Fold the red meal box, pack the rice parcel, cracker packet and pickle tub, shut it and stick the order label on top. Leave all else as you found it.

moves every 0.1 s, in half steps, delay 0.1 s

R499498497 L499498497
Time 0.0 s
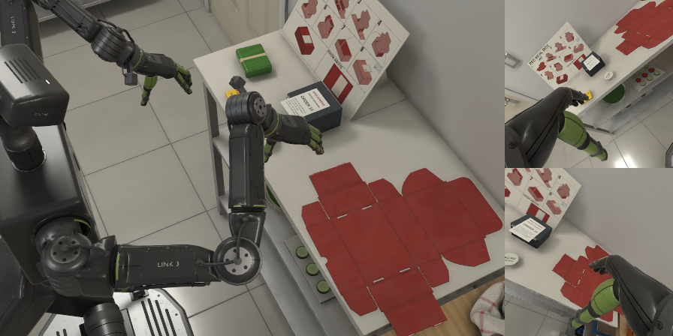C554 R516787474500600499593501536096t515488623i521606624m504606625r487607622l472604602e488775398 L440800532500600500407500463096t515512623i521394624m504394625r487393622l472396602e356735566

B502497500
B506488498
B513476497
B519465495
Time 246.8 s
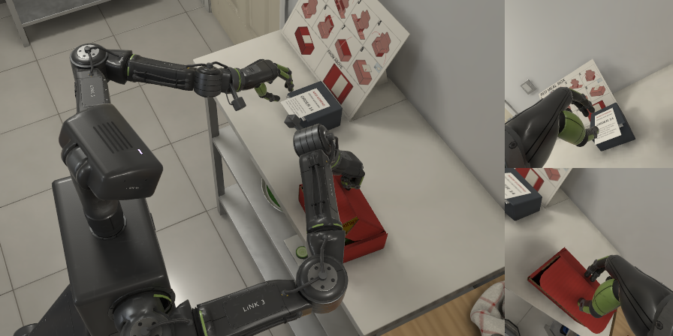C554 R544808463493599486586513549042t515519624i524577626m506575625r490541565l479539559e526768381 L514809542549585518427552455026t515474624i524433626m507433625r490460566l479461559e396780536

L501498498
hold
hold
R488506493510500487500
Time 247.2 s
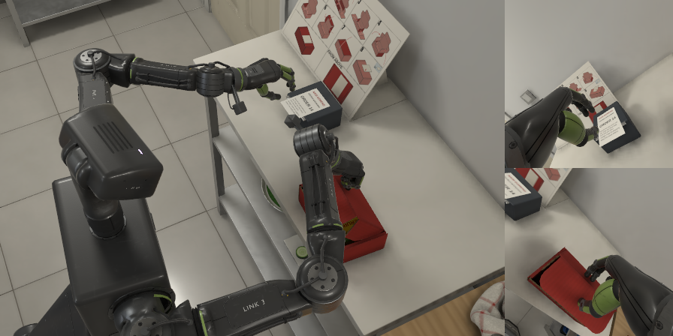C554 R544808463493599486586513549042t515519624i524577626m506575625r490541565l479539559e526768381 L514809543547585523424553462026t515474624i524433626m507433625r490460566l479461559e397783536

R477514489517500472500
R475520486519500469500
R479526487519500469500e507516477
R486532492518498466500e506518479
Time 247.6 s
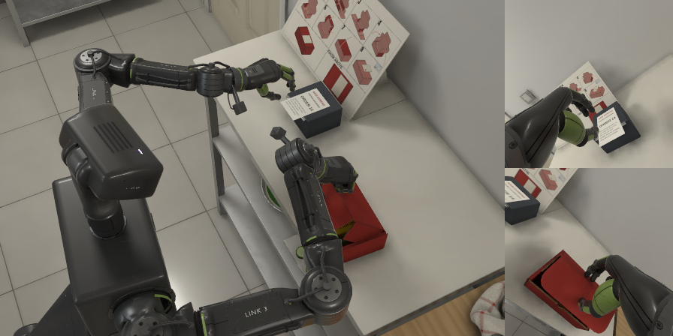C554 R541810462509600496587494550042t515519624i524577626m506575625r490541565l479539559e528771376 L514809542547585523424553462026t515474624i524433626m507433625r490460566l479461559e397783536

R494534493517498468500
R500536496515498474500
R503538497513498477500
R505538498510498485500
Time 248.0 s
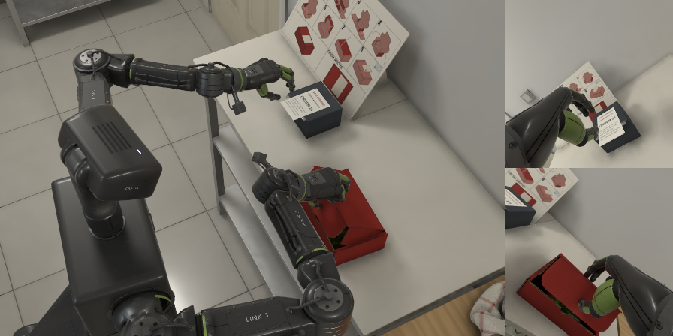C554 R540817462531595509582469549042t515519624i524576625m506575625r490541565l479539559e529776372 L514809542547585523424553462026t515474624i524433626m507433625r490460566l479461559e397783536

R504536500
R501528498495502507500
R497520497488502519500
R498512495490502515500e499490508
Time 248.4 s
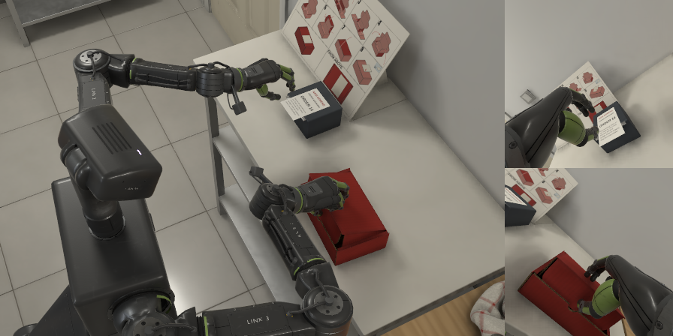C554 R540824462535593512580463548044t515517624i524577625m506576625r490541565l479539559e528781372 L514809542547585523424553462026t515474624i524433626m507433625r490460566l479461559e397783536

R500504496495500507500e500490506
Re499500502 Le502492501
hold
hold
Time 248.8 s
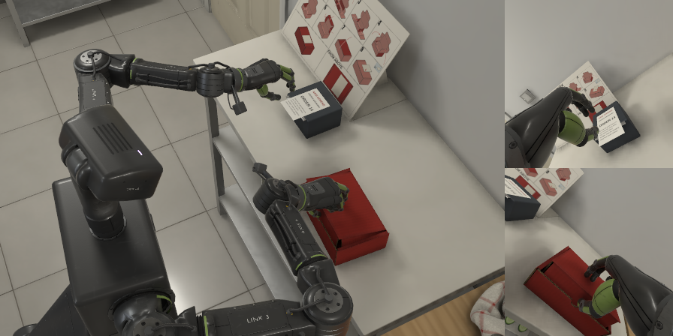C554 R539825462529595508582471549043t515518624i524577626m506576625r490541565l479539559e529780372 L514810542547585523424552462026t515474624i524433626m507433625r490460566l479461559e397783536

hold
R499500497
R501500496497502507500
R502498494493504519500
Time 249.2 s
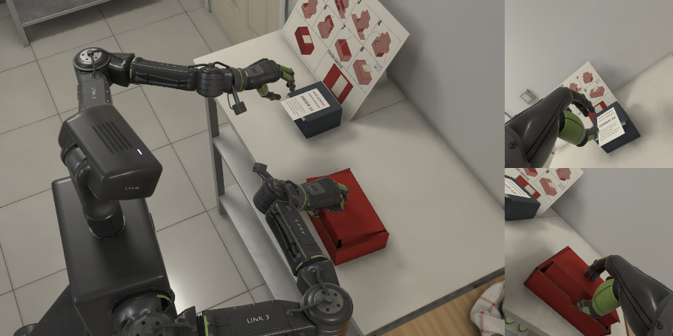C554 R539825462529595508582471549043t515518624i524577626m506576625r490541565l479539559e528780372 L514809542547585523424553462026t515474624i524433626m507433625r490460566l479461559e397782536

R503498493489504528500
R500500494488506530500t500496500i499501500m500503500r500499501l500500501
R500504496490506530500
R498510495492504531500i499501499e497502512
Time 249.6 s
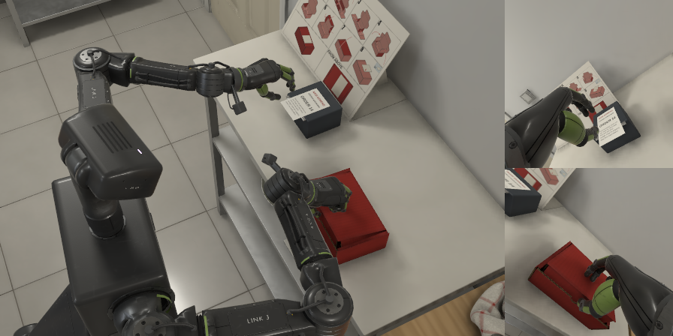C554 R539825461512599501587489548044t515518624i524578626m506576625r490540565l479539559e528779373 L514809543547585523424553462026t515474624i524433626m507433625r490460566l479461559e397782536

R500516496493504528500e497502512
R501516498492502520500i499499500
R499514497493500512500i499498500
R497508497498500506500
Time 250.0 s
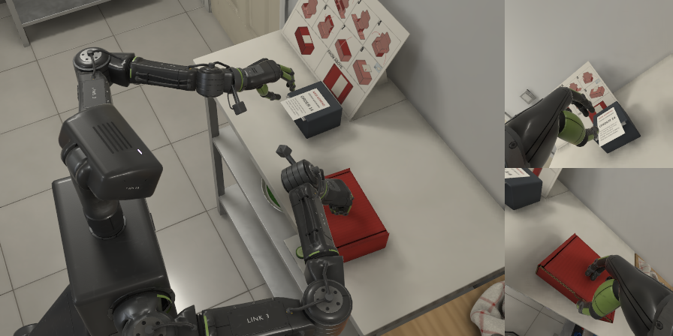C554 R539828461492600495589509545050t515515624i524581625m506579625r490540566l479539560e528779375 L514809542547585523424553462026t515474624i524433626m507433625r490460566l479461559e397782536

hold
Ri500497500
R497506497497500501500i500496501
hold
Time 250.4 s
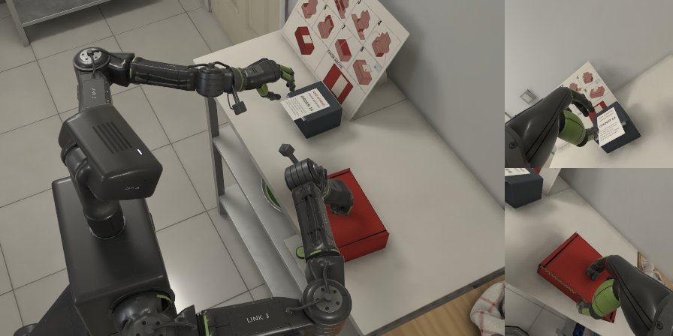C554 R539828461490599495588511545050t515515624i523581625m506579625r490540566l479539560e528780375 L514809542547585523424553462026t515474624i524433626m507433625r490460566l479461559e397782536

hold
R495488496t500512500i500488500m500489500 L486510497506498490500
R495470496 L477524489511498478500
R508456490501494496500t500502500i500498500m500498500 L472532478512502475500
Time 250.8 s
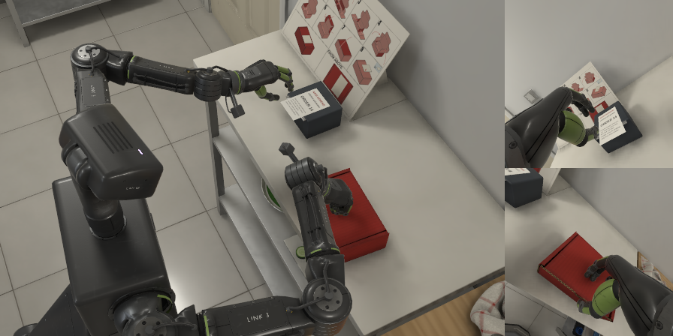C554 R539827461489599494588512545038t515520624i523573626m506573625r490540566l479539560e528779375 L513811543551582527427558463026t515474624i524433626m507433625r490460566l479461559e396779536

R527458476508482490500t501513497i500494498m500495498r500501498l500500499 L474532479514502471500
R541464462512474485500t500502500i500497500m500497500r500501500l500499500 L478534485514502469500
R544468459513470484500 L487534489515502467500
R544472459512470485500t500502500i500498500m500499500 L492534493515500467500
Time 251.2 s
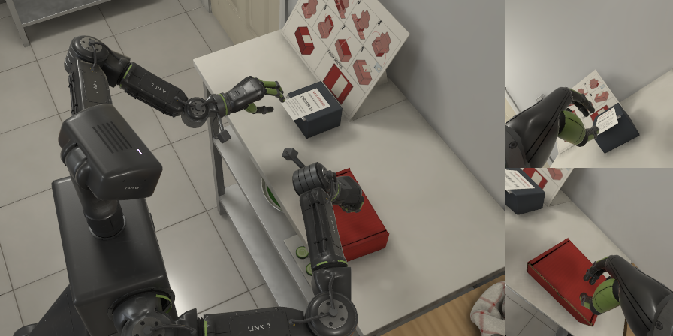C554 R545819456498600499582502558023t515529623i523567625m506567624r490541565l479539559e530777367 L508818540568565534442576471026t515474624i524433626m507433625r490460566l479461559e395773536

R543478461511468489500t502518495i499491497m500492497r500500498l500501498 L497536497515500467500
R541484461507466492500t500503500i500498500m500498500r500499500l500501500 L502536501517500468500
R540490458501464496500t499494502i501503501m500502502 L506536502517500468500
R538496459500464500500m500505502e496496455 L513530505513500473500
